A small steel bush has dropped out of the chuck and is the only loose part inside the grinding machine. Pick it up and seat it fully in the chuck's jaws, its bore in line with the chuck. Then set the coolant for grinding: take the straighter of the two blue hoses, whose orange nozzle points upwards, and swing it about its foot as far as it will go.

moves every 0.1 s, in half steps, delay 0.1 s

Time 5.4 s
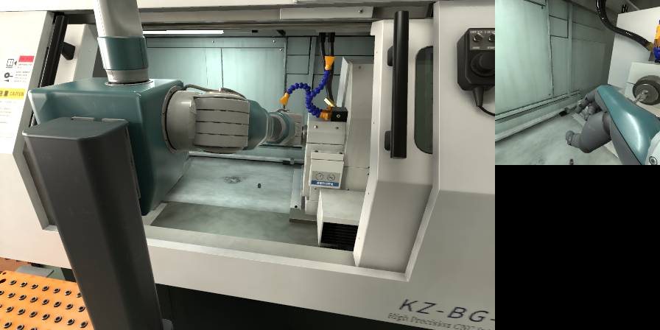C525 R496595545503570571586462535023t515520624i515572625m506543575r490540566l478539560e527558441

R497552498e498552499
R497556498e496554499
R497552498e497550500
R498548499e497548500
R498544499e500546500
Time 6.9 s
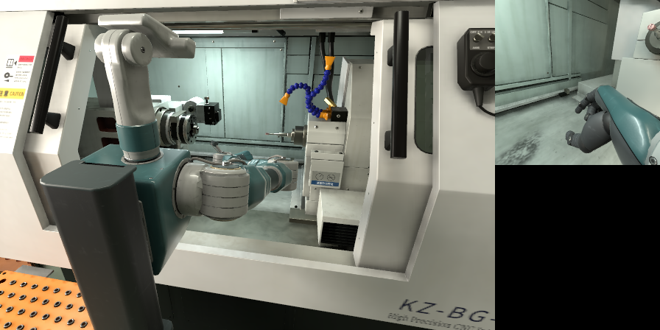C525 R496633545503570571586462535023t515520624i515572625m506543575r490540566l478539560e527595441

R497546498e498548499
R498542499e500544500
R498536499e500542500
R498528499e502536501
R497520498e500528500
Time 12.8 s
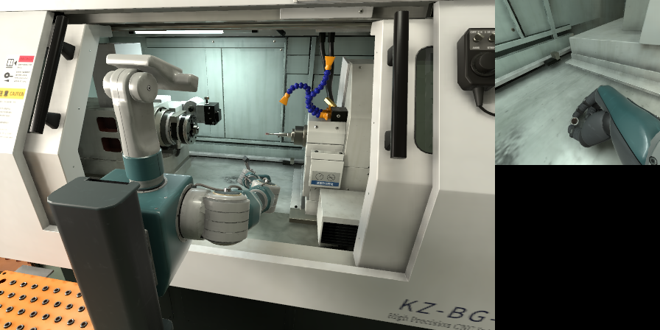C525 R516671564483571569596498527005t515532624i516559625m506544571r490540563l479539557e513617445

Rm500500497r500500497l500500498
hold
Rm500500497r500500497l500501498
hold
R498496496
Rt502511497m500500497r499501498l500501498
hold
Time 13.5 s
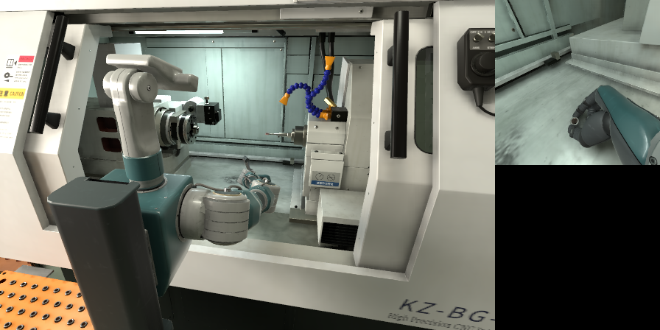C525 R516671564483571569596498527005t515532624i516559625m506544566r491540558l479540553e513617445

hold
R494488498m500501499r500502499l500501499
R488478498
R469476501
R448482504
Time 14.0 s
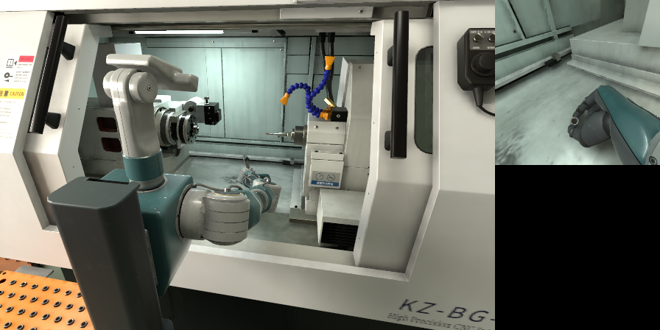C525 R515669564483571569596498527005t515531624i516559625m507544563r490542556l478542551e514617445

R433490508500500500500e452490518
R435496507e448490517
R456498503
hold
hold
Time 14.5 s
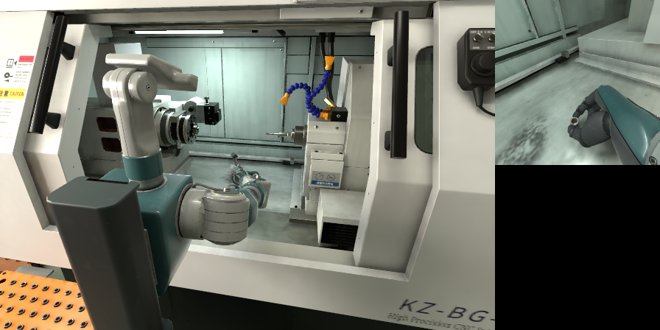C525 R501667566483571568596498527005t516531624i516559625m507545563r490543556l478542550e506615448

hold
hold
hold
R497496498
R498490496e494492501
R498480496e494484501
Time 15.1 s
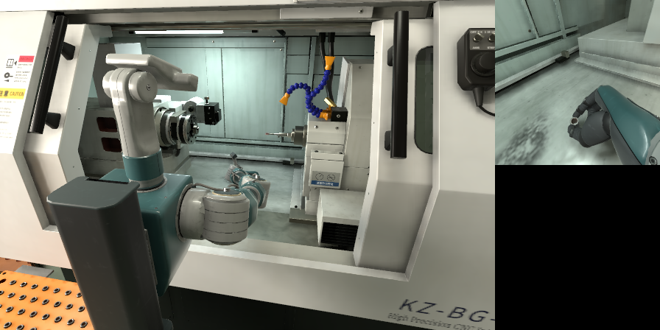C525 R501667566483571568596498526005t516531624i516559625m507545563r490543556l478542550e506615448

R498470496e494474501
R498464496e493466502
R500456497e493456502
R500448497e496452502
R497440498e500450503
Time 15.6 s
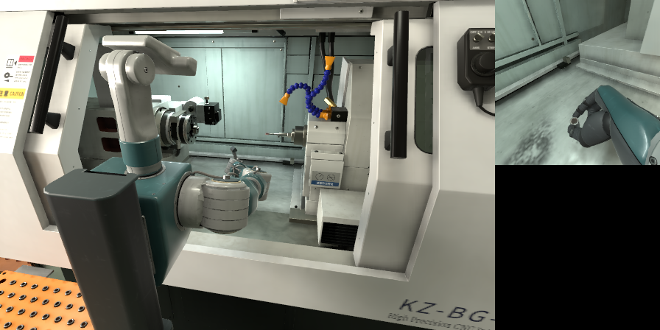C525 R501658566483571568596498526005t516531624i516559625m507545563r490543556l478542550e506607448

R497446498e499454502
R498454496e496458502
R498456496e493458502
R497454498e493456502
R498458499e490460503
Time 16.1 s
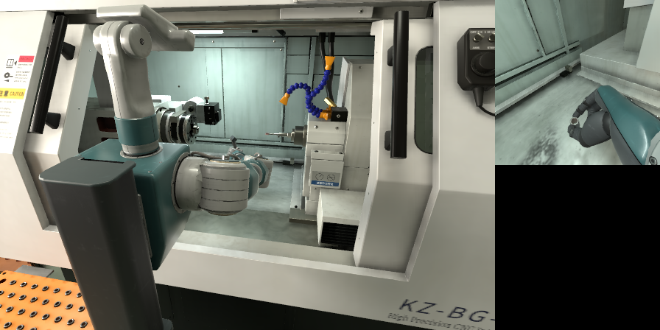C525 R501645566483571568596498526005t516531624i516559625m507545563r490543556l478542550e507596448

R500462497e492464501
R498458496e494460501
R498456496e494458501
R498456496e492458501
R498456496e492456501
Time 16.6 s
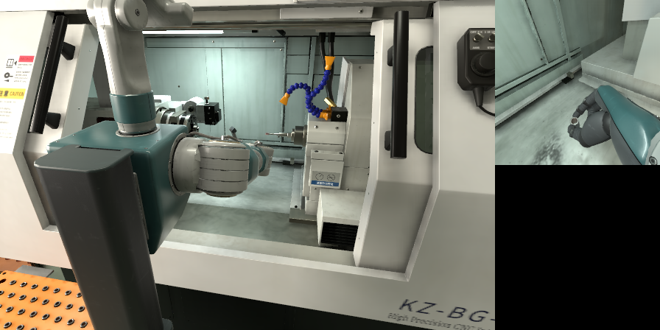C525 R501635566483571569596498526005t516531624i516559625m507545563r490543556l478542550e507585448

R497452498e493454502
R497452498e493456502
R498456496e492458501
R498452496e493456502
R498454496e490456503
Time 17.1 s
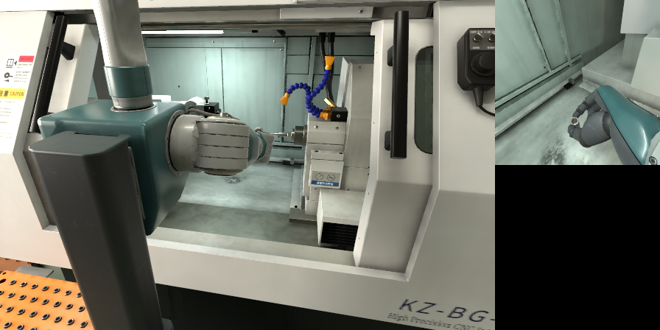C525 R501623566483571568596498526005t516531624i516559625m507545563r490543556l478542550e507574448

R497452498e492454504
R497458498e490458503
R497458498e492460501
R498458496e493460502
R498458496t502512497i501490497e493458502
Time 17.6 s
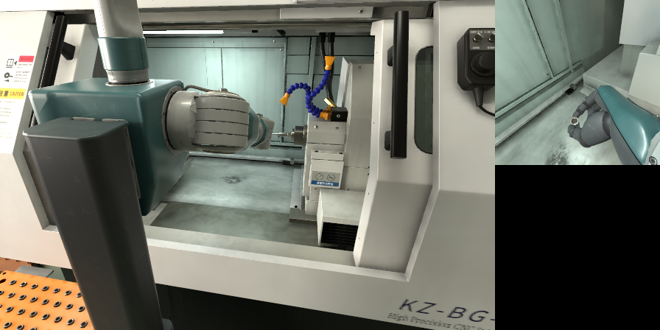C525 R501613566483571568596498526005t516531624i516559625m507545563r490543556l478542550e507563448

R498456496e493458502
R498456496e490458503
R498456496e489456501
R498462496e486456502
R495468496e485464503
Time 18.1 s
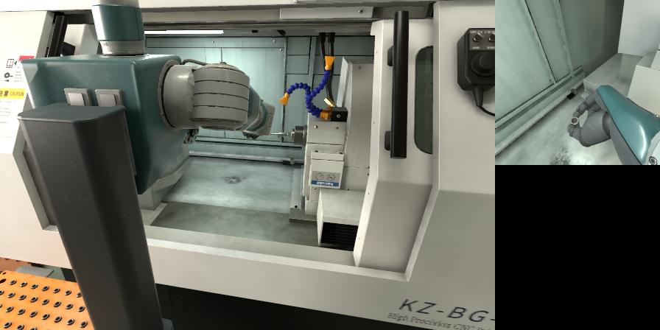C525 R502602566483571569596498526005t516532624i516560626m507545563r490543556l478542550e507552448

R495478496e488476503
R497488498e489488501
hold
R498496496
hold
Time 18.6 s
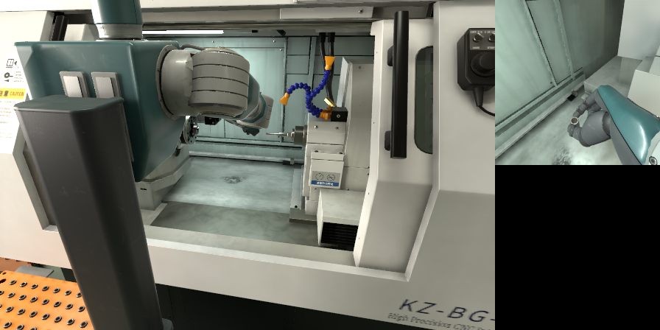C525 R501598566483571568596498526005t516532624i516560626m507545563r490543556l478542550e506546448

hold
hold
R483492489492504514500
R469488481486506527500
R463486476483508535500
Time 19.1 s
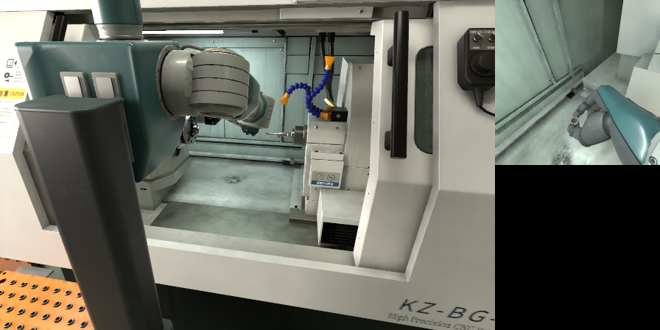C525 R499598565479572566597505525005t516532624i516560626m507545563r490543556l478542550e506546448

R464490474480508535500
R466488475480508535500
R463488476481508533500
R465488477481508533500
R463490476481508533500
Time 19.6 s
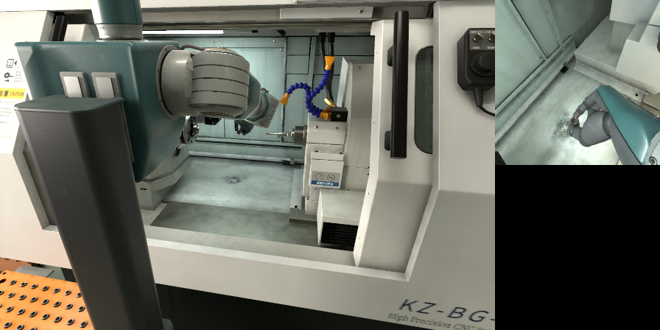C525 R490595559461573556591538514005t516532624i516560626m507545563r490543556l478542550e509544448

R465490477481508533500
R466490475480508535500t500510497
R466490475481508536500
R464490474483508535500
R463492476481506533500
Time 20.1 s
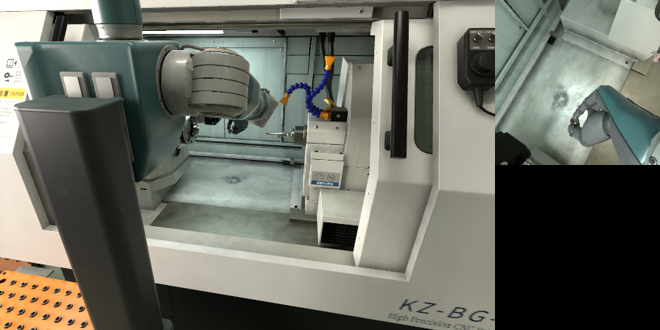C525 R481593553443567548575566499005t516532624i516560626m507545563r490543556l478542550e507544448

R463492476481506533500
R463492476481508533500
R464492474480508535500
R464492474481508536500
R464492474483508535500e495498503
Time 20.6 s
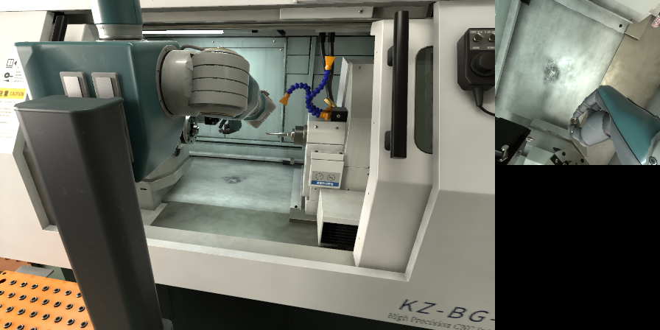C525 R471591548427554542551584481005t515532624i516560626m507545563r490543556l478542550e505544449

R463492473481508533500
R464492474481508533500
R463496476483508535500
R465494477483508535500
R469496478487508533500
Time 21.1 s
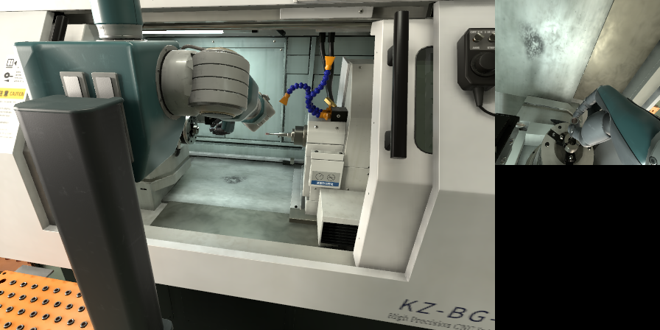C525 R462589542416536540522591464005t515532624i516560626m507545563r490543556l478542550e505546448

R474500482496510530500
R478502485511516524500
R480502487522522520500
R484504488526524518500
R486506492529522518500
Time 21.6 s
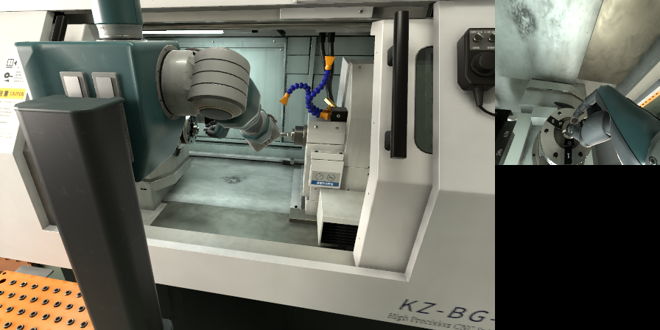C525 R457588539415516551498594466005t515532624i516560626m507545563r490543556l478542550e509559440

R488506496529522518500
R488508496529524518500
R488506496529524518500e496552451
R488508496528524517500
R487506497528524517500
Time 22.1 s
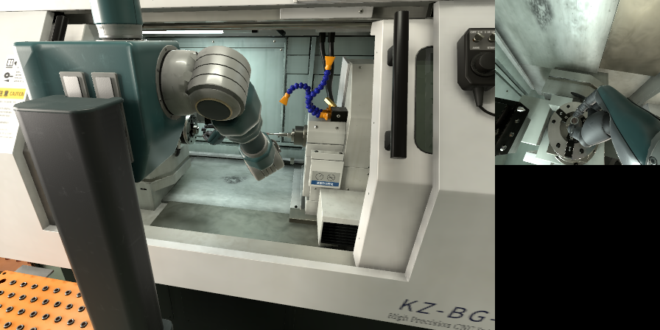C525 R455589539429486569476597496005t515532624i516560626m507545563r490543556l478542550e511576426

R485508496529522518500
R484506498529522518500
R487506497526522518500
R491504498517516511500
hold
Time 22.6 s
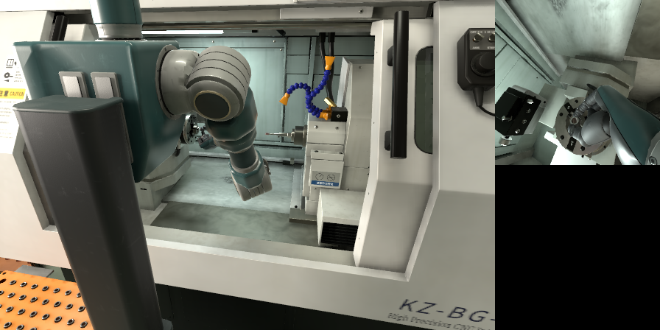C525 R453590539448459575464590524005t515532624i516560626m507545563r490543556l478542550e503586416

R498498499
hold
R496500499
R490500503
R485502506
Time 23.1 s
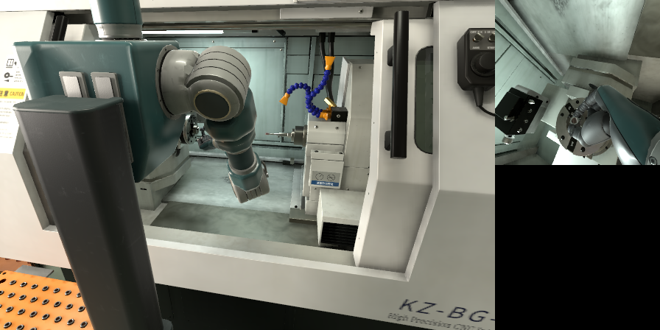C525 R453590539449458575464590526005t515532624i516560626m507545563r490543556l478542550e501587414

R483502505
R485502503
R487500500
R490500500
R493502499
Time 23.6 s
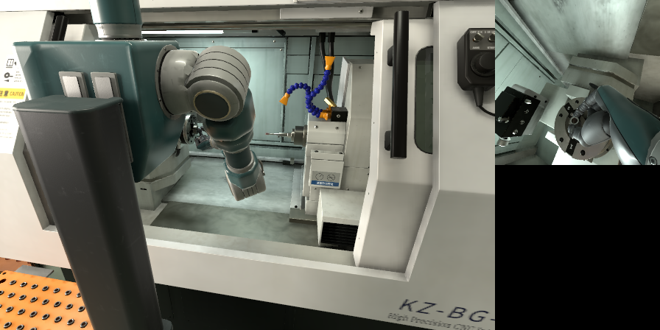C525 R450591541449458575464590526005t515532624i516560626m507545563r490543556l478542550e499587416

R496502499
R496502499498500496500
R494502498499502492500
R495498496498502486500
R495496496495502483500
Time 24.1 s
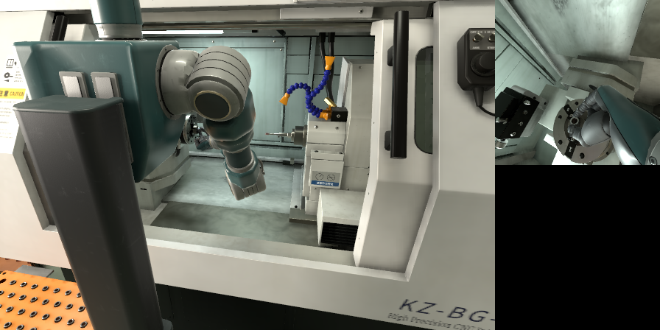C525 R449592541448460576467591525005t515532624i516559625m507545563r490543556l478542550e499586416

R494494498497504482500e512494507
R494494498497504482500
R494492498496504479500
R493492499495504478500
R493492499495506478500
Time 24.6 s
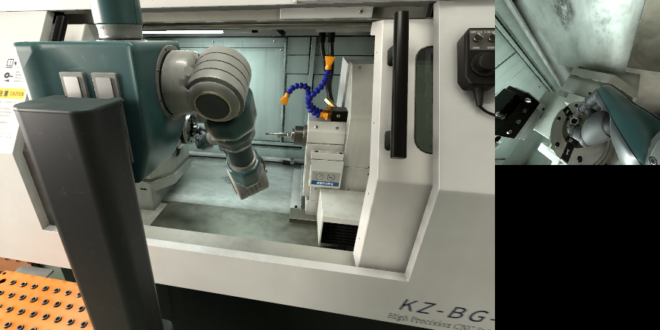C525 R449591541445472578484596523005t516532624i516559625m507545563r490543556l478542550e500586417

R491492498496504479500
R490494500496504479500
R488492498497504482500
R487494500498502486500
R487494500499502492500
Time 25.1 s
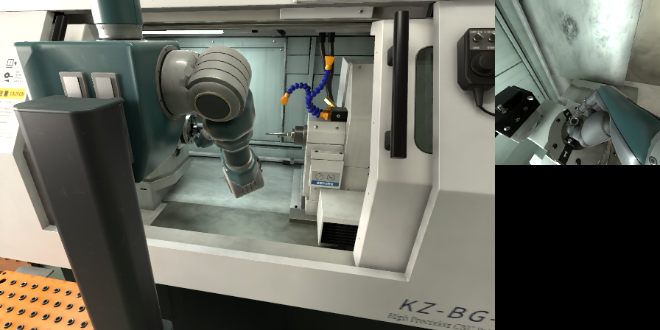C525 R448590541444485582502598519005t516532624i516559625m507545563r490543556l478542550e497586418

R487494500499500494500
hold
hold
R491494498t499508498i502492498
R491492498t499503499i500497499
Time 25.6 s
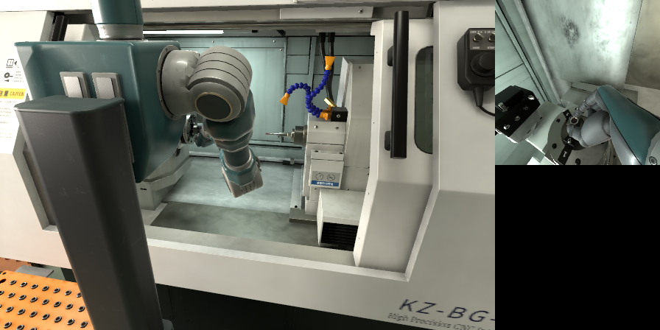C525 R448590541444488582506598519005t517532624i516560626m507545563r490543556l478542550e496585419

R491492498t500499500i499500500
R491494498502498504500t500498500i499501499
R492498497503496515500t500497500i500501499
R495502493506492531500t500497500i500501500e523502493
R497502495508492537500t500498500e529502492
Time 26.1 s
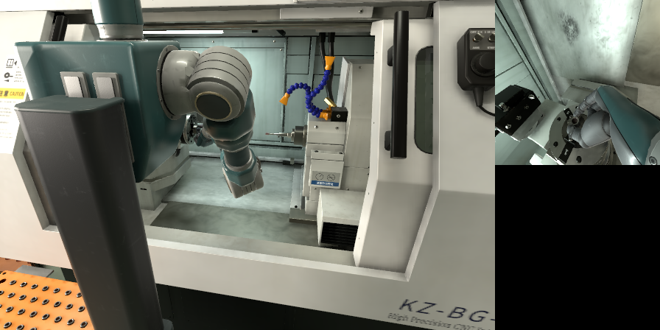C525 R448589541444483581499598520008t517530624i516562625m507545563r490543556l478542550e497586418

R498502496507492539500i499502500
R497504498507490539500t500501500
R498502499508490537500t499502501i499501500m500499511r500497510l501497509
R498502499507494526500t499502500i500498500
R498502499505498517500t499506499i500494499m500499506r500499506l501499505
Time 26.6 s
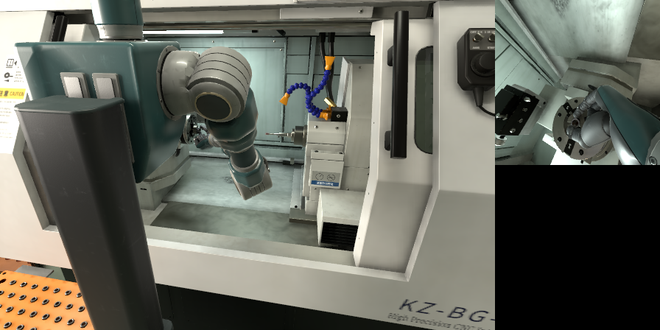C525 R449590540448460575466591525008t516530624i516562625m507543568r490540561l479540555e502586417

R496504499t500510497i501489497m500500497r500501498l500501498
R496504499500500500500t500509497m500500497r500500497l501500497
R497500498497502485500t500503499i501496499m500500497r500500497l500500498
R497496498495506471500t500501500i500498500m500500497r500500497l500500498
R497494498493508464500t499500500i500500501e514488511
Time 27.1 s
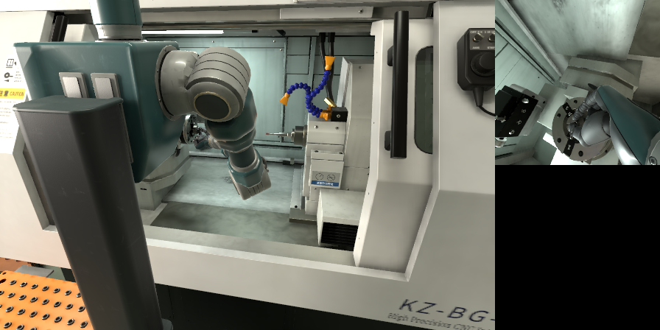C525 R449591540447461576469592525000t516535623i517555624m507543569r490540561l479540555e502586417

R494496498492508465500t500501500i500499500m500501498r500501498l500501498
R497502500494506472500t499502500
R499508502496504479500
R502514501497504485500t500501500i500501500m500500501l500500501
R500516500496504486500t499499501i499506502m499499507r500499506l500499506
